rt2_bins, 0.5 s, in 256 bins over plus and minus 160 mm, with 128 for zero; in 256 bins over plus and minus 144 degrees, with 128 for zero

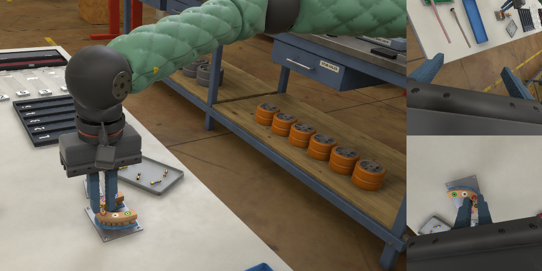R 963 -515 850, 0 0 -100, 98 -22 0, 13. L 799 32 1055, 26 -69 -68, -65 -64 40, 110. Camera 1231 -39 1255, -63 -63 -45, -73 67 9

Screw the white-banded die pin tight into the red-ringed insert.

0 129 128 128 128 128 181 225 128 128 128 128 128 128 0
